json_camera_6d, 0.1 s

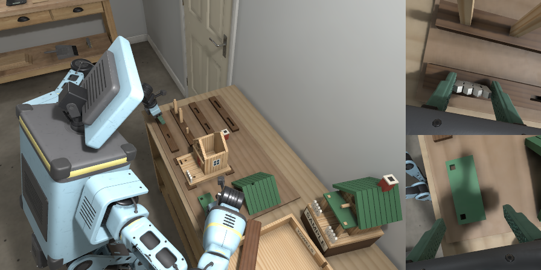R 62 293 1079, -14 41 90, 91 -31 28, 90. L -226 -90 1498, 28 56 78, 42 66 -62, 53. Base. Camera 1923, 0 -68 -73
{"right": {"position": [0.062, 0.293, 1.079], "rotation": [-0.398, -0.855, 0.332, 0.907, -0.313, 0.281], "gripper": 0.090}, "left": {"position": [-0.226, -0.090, 1.498], "rotation": [0.865, -0.500, 0.044, 0.416, 0.664, -0.622], "gripper": 0.053}, "base": [0.000, 0.000, 0.000]}

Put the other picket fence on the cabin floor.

{"right": {"position": [0.062, 0.293, 1.079], "rotation": [-0.398, -0.855, 0.332, 0.907, -0.313, 0.281], "gripper": 0.090}, "left": {"position": [-0.226, -0.091, 1.498], "rotation": [0.864, -0.502, 0.044, 0.417, 0.664, -0.621], "gripper": 0.039}, "base": [0.000, 0.000, 0.000]}
